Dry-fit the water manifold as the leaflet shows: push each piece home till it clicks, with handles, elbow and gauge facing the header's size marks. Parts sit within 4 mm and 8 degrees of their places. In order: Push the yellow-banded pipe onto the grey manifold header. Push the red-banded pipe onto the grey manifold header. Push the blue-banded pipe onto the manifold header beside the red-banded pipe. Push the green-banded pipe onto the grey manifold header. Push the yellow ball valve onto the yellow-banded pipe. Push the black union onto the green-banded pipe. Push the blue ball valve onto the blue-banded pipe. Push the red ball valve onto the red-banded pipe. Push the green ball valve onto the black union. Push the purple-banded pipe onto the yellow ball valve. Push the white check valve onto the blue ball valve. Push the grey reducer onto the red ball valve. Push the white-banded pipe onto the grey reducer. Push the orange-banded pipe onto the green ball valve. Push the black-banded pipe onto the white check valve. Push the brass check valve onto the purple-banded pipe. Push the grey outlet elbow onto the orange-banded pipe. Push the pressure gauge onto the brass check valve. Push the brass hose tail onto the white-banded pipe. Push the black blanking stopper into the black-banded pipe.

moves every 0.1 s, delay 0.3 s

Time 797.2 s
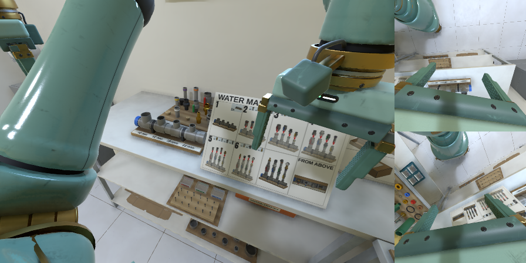C536 R540545294500600501425499566110e586498238 L409532343499600500424499565110e476492321 E541536

hold
R500497499 L500498499
R499492499e497492497 L499493499e499498502
R499486499e495484495 L499486498e498494503
R498480498e493478494 L498480498e497489501
R499476498e492476493 L498476498501500499500e496485499
R500473499501500499500e492475493 L499473499e495482497
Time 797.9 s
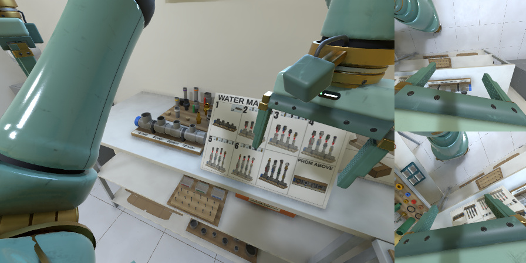C536 R541544294500600501424499566110e585497238 L409532344499600500424499565110e476493322 E541536

R500475499e493476494 L500476499e497482497
R499477499500500500500e493477495 L500477499e498482497
R500478500e493478496 L500478500e498482497
R500478500e494478496 L500478500e498482497
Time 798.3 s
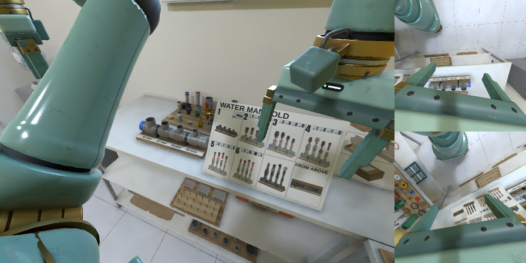C536 R543543297501600502424499565110e585496238 L412531347500600501424499565110e478495325 E541536

R500478500e494478496 L500478500e498482497
R500479499e494478496 L500478499e498482497
R500480499e495479496 L500479499e498483497
R500480500e495480497 L500479500e498482497
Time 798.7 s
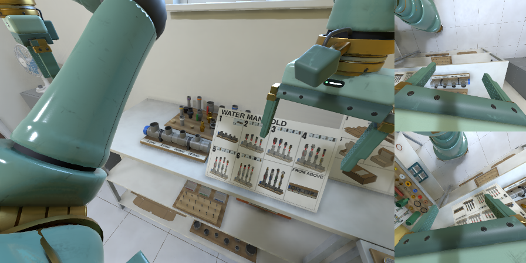C536 R546543301500600501424499565110e584496240 L415531350500600501424499565110e479497326 E541536

R500479500e495479497 L500479500e498482497
R500479500e495479497 L500479500e499483498
R500478500e495479497 L500478500500500501500e499482498
R501480500e496480498 L500479500e499483498
